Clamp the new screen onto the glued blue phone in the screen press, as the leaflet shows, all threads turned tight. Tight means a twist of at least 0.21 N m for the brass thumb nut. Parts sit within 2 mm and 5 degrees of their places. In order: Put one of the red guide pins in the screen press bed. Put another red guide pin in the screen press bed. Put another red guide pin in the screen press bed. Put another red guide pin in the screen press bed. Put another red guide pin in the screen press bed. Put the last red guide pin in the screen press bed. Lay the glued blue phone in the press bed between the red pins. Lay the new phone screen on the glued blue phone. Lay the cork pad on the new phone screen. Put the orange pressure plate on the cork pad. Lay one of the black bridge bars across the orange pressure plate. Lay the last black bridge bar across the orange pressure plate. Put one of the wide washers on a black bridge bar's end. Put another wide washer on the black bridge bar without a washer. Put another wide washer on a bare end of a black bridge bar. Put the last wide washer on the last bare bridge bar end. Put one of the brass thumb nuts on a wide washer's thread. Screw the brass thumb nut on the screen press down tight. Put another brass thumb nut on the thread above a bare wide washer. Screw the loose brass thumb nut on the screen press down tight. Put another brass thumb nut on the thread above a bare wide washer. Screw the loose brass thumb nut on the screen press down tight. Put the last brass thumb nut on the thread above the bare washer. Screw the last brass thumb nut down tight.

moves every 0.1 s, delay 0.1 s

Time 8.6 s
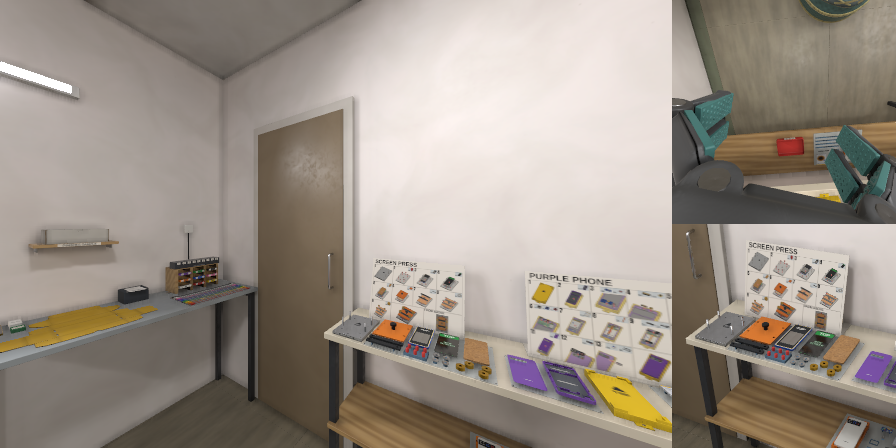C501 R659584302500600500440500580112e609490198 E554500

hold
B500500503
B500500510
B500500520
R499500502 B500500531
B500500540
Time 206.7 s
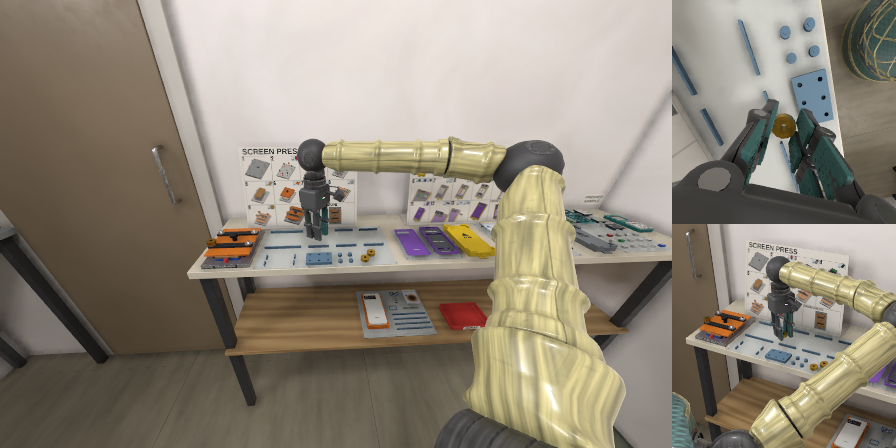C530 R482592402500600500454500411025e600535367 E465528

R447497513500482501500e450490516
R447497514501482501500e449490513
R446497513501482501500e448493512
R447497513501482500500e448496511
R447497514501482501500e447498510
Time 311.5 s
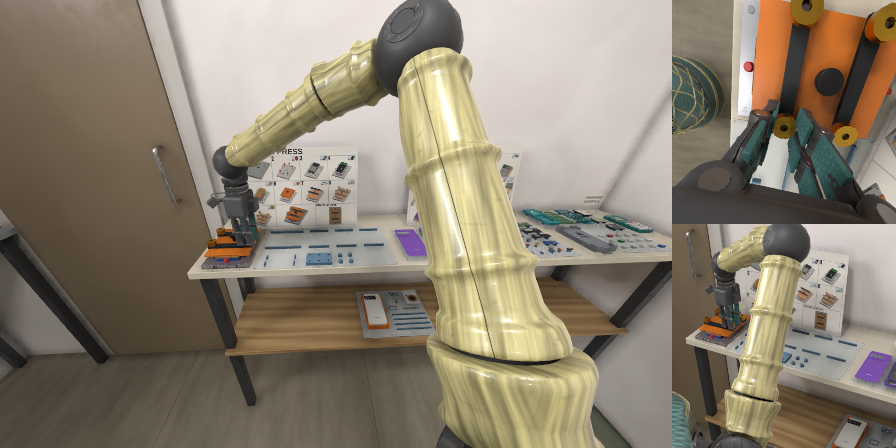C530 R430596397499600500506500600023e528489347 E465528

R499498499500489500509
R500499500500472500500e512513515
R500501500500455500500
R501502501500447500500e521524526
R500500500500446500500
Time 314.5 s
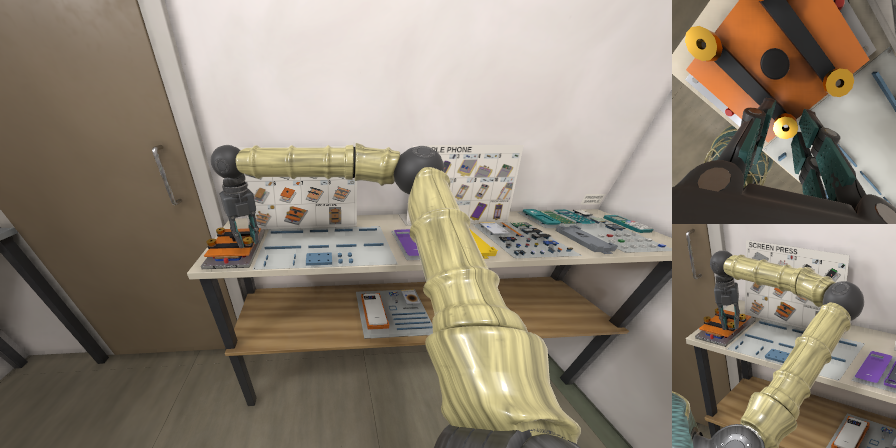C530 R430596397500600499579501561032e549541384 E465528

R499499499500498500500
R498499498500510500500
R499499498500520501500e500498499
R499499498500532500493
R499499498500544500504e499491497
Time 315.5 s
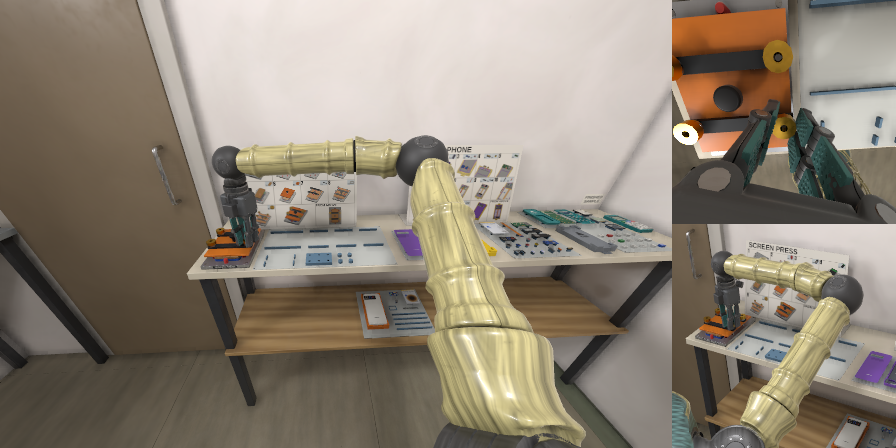C530 R430596397499600500592500461023e549535381 E465528

R498499498500554500500e497486494
R498499498500555499500
R498499499500555500500e496484492
R498499499500555500500
R499499499500556500500e496484491
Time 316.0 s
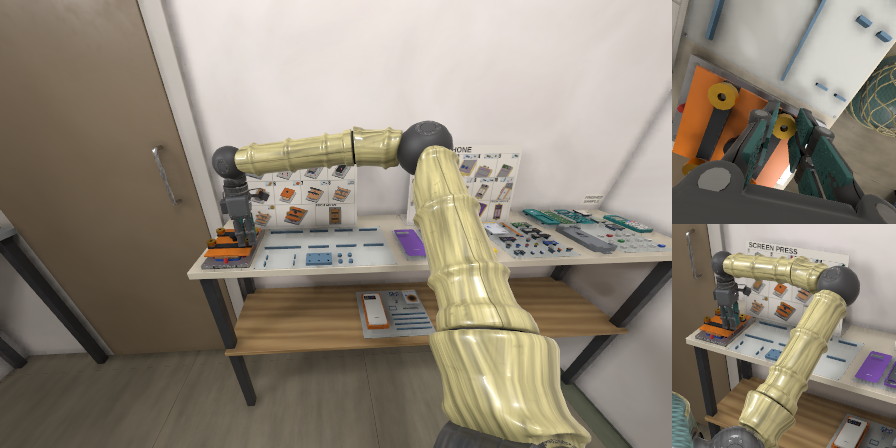C530 R430596398500600500517500402023e548527378 E465528

R498499499500556500500
R498499499500556500500e495482490
R498499499500555500500
R499499499500555500500e494481489
R499499499500555500500
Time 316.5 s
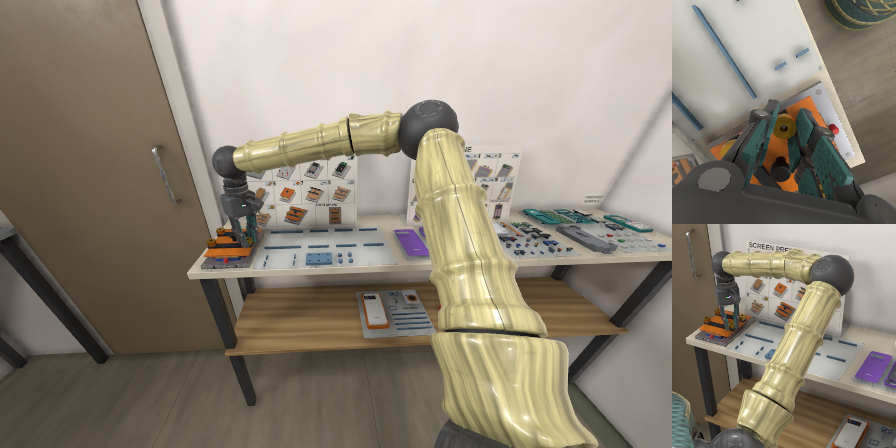C530 R430596397499600499425499434023e546517372 E465528

R499499499500555500500e491480486
R499499499500555499500
R499499499500554499500e489479484
R499499499500555499500
R499498499500555500500e487478482
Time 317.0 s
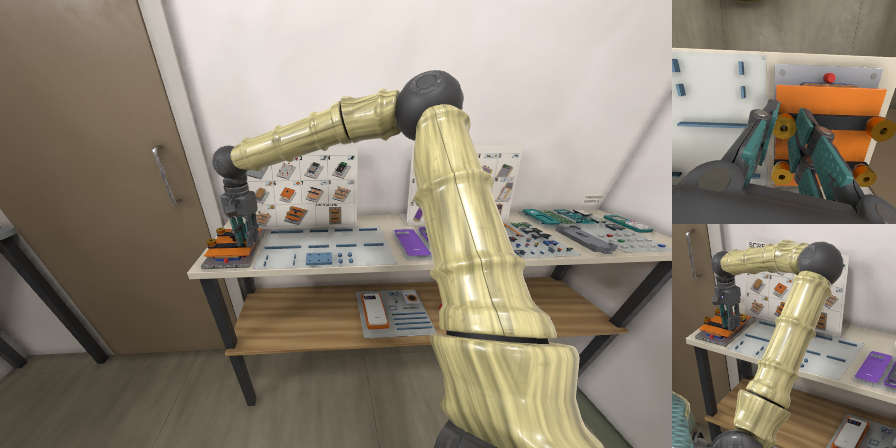C530 R430596397499600499404499529023e542506365 E465528

R499498499500554500500
R499498499500554499500e483478479
R499498499500554499500
R499498499500554499500e480478476
R500498499500544500500
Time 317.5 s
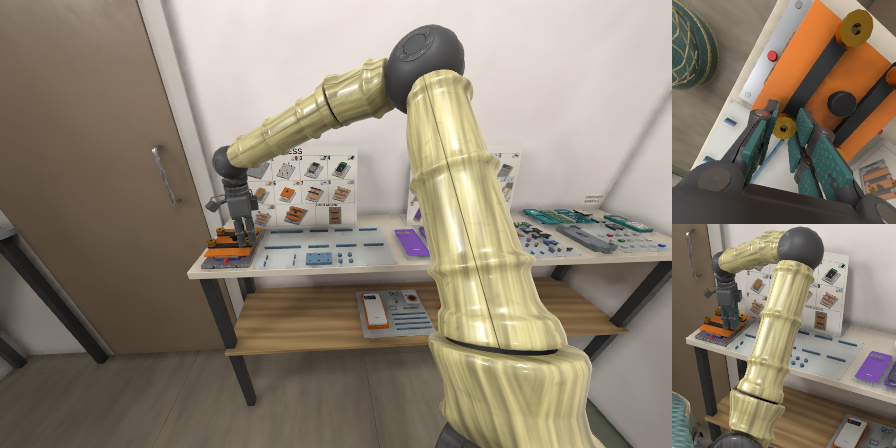C530 R430596397499600499475500597023e533494354 E465528

R500498499500522500500
hold
hold
hold
hold
R499498499500496500510
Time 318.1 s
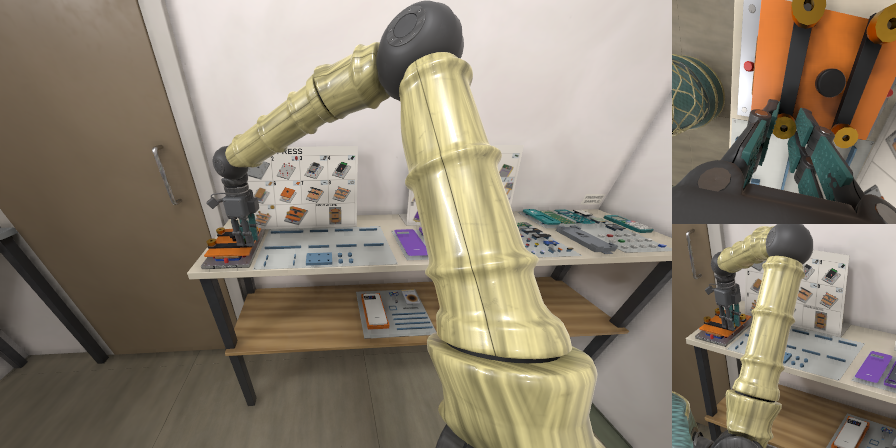C530 R430596397499600500505500600023e529490348 E465528

R499498499500489500509
R500498499500474500500e511511513
R501500500500460499500
R500501501500453500500e517521522
R499500500500451500500
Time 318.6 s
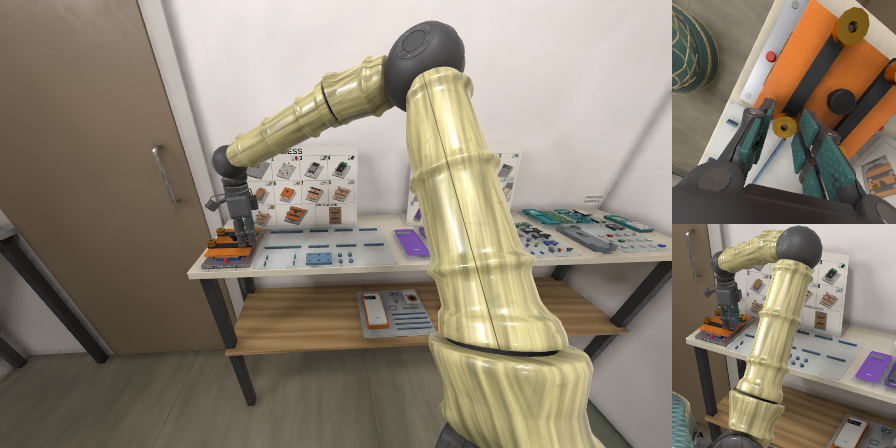C530 R430596397499600500460500592032e533493353 E465528

R500501500500451500500e516522521
R500500499500452500500
R500500500500452500500e513521518
R499500499500452500500
R499501500499451500500e510521516
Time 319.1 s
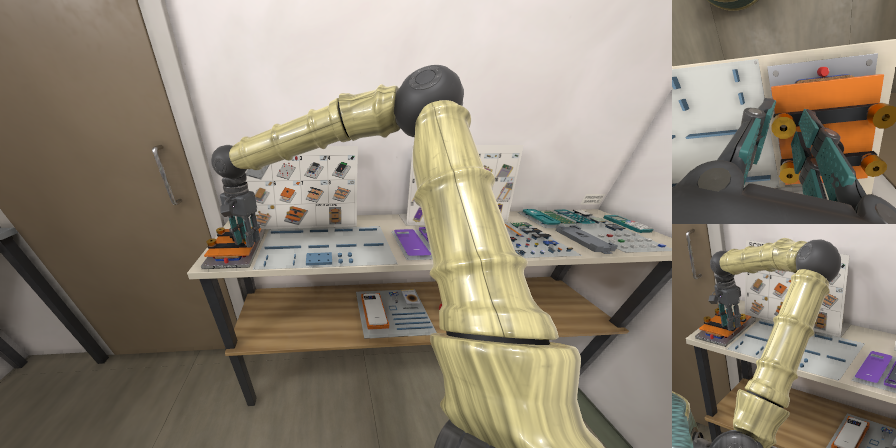C530 R430596397499600500403499524032e541505364 E465528

R500500499499451500500
R500500500500451500500e509520514
R499500500500451501500
R500501500500452500500e506519512
R500500499500452500500
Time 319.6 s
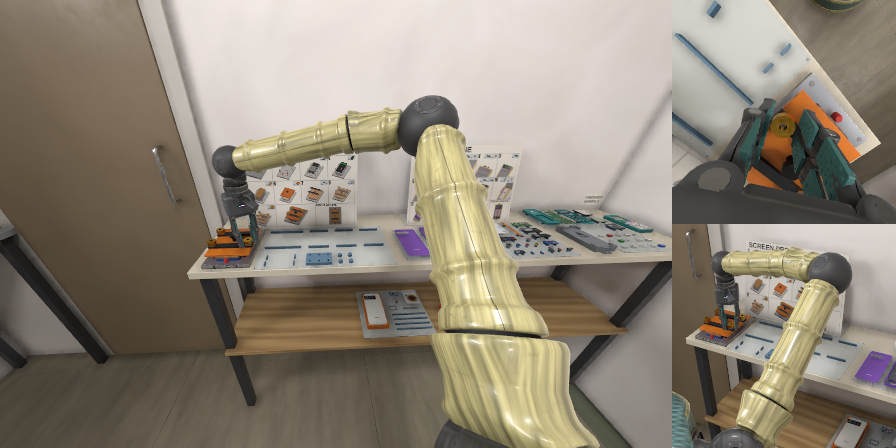C530 R430596397499600499422499438032e545515371 E465528

R500500499500451500500e505517510
R499500499500454500500
R499500500500463500500e503513507
R500500500500475500485
hold
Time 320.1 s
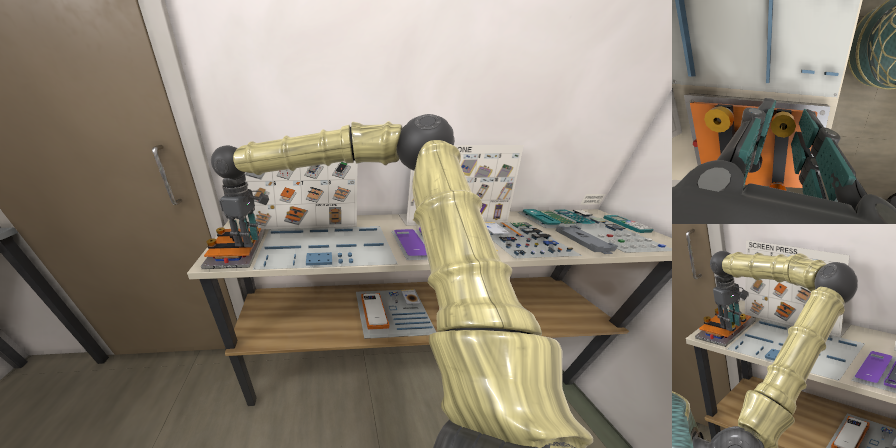C530 R430596397500600499490499401032e547524376 E465528

R500500499500501500500
R499500499500513500500
R499500499500524500500
R499500499500537500493e497489494
R499500499500548500504
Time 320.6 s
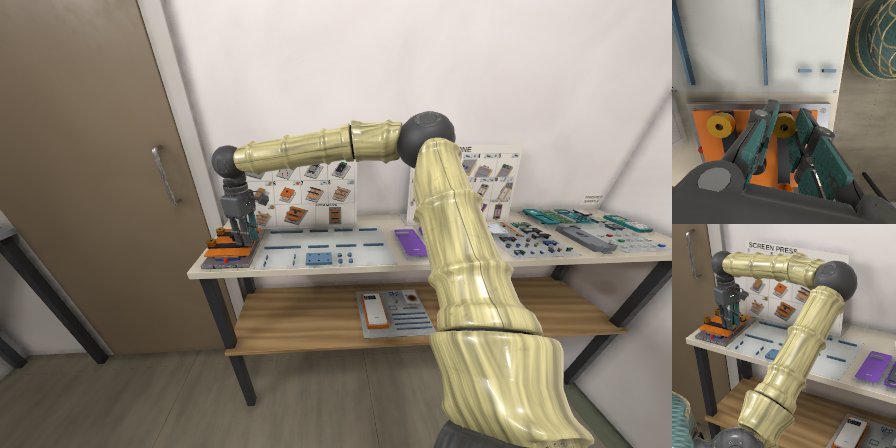C530 R430596397499600499471499404023e547522375 E465528

R499500499500554500500e495483490
R499500499500555500500
R499500499500555500500e493481488
R499500499500556499500
R499500499500556499500e490479485
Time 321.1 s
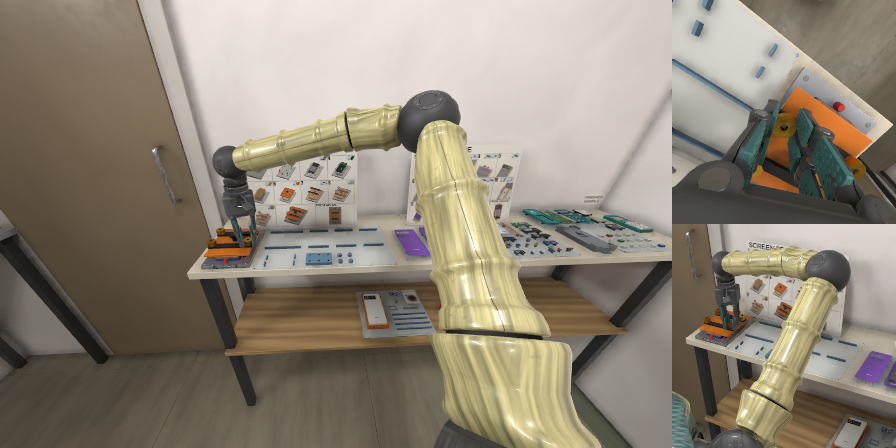C530 R430596398499600499404499473023e545513370 E465528

R499499499500556500500
R499499499500556500500e488478482
R499499499500556499500
R499499499500556499500e484477480
R499499499500555499500
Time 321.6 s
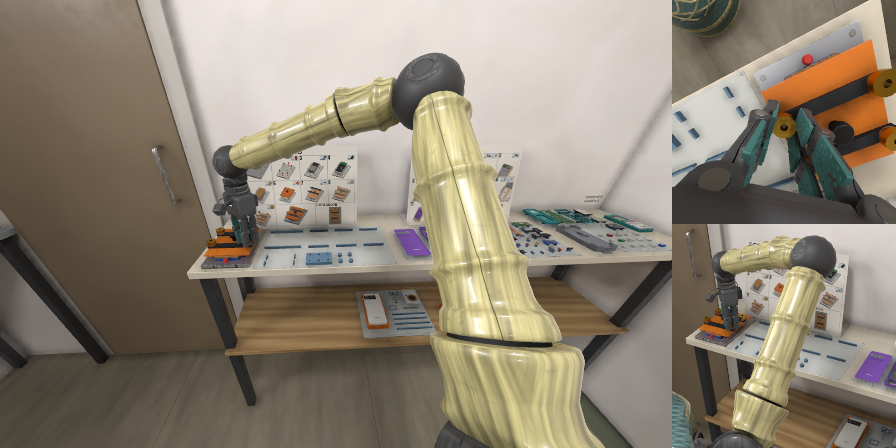C530 R430596397499600499428500570023e538501361 E465528

R499499499500555500500e481477477
R499499499500553500500e481479477
R499499499500535499500
R499499499500514499500
hold
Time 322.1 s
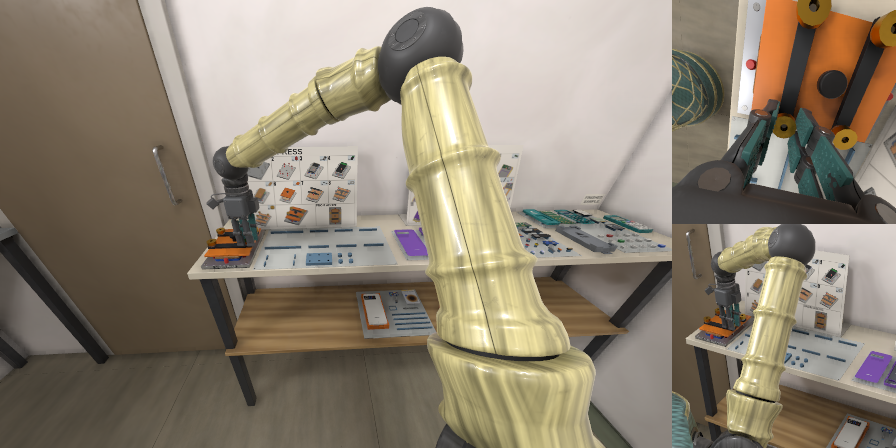C530 R430596397499600499503501600023e530491350 E465528

hold
R499499499500495500510
R499499499500488500509e507506507
R499499499500473500500
R500500500500459501500e517518519
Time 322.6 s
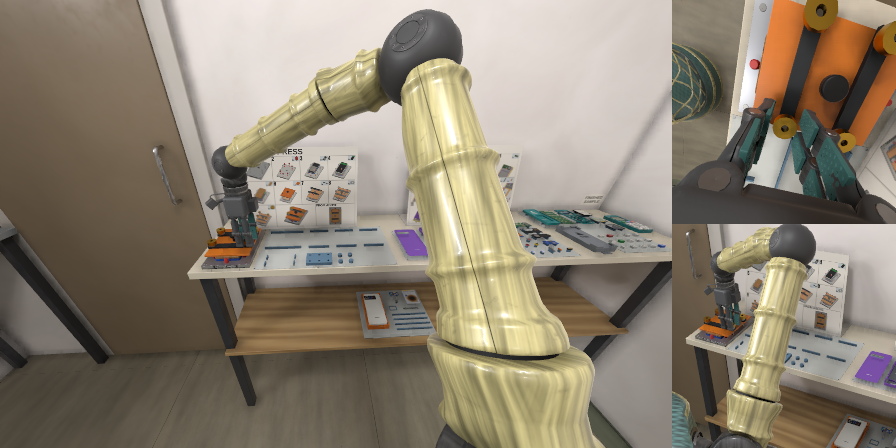C530 R430596397500600499491500600032e530491351 E465528

R500500501500453501500
R500500500500451500500e517522522
R500500499500451500500
R500501500500451500500e513521519
R500500500500451500500
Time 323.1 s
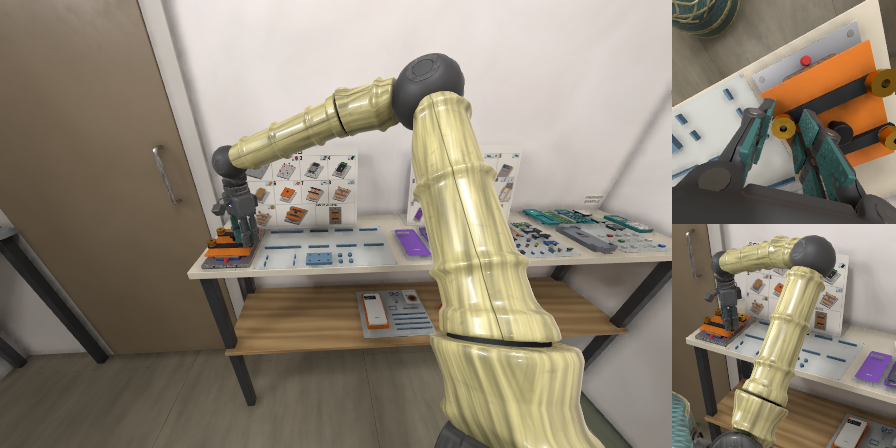C530 R430596397499600500417500556032e539501361 E465528

R500500500500452500500e510521516
R499500499500452500500
R499500500500451500500e508520515
R499500499500452500500
R500500499499451500500e507519513
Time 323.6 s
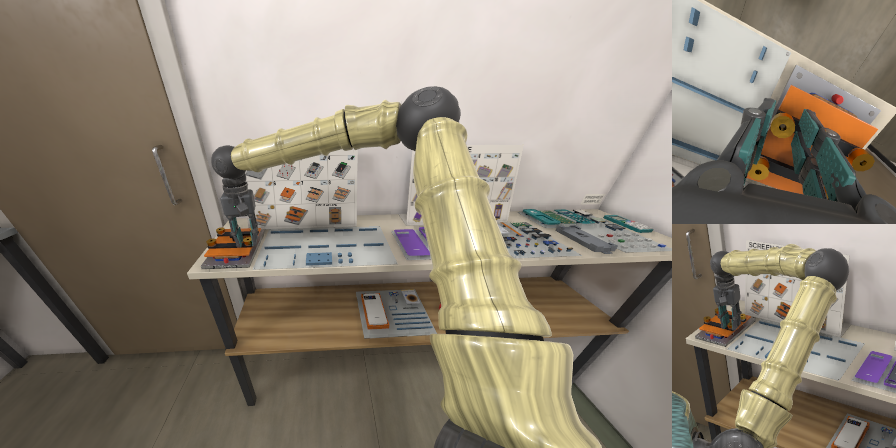C530 R429596397499600500405499468032e544512369 E465528

R500500499500452500500
R500501500500452500500e506518510
R499500500500452500500
R500500500500453500500e504517509
R500499499500463500500
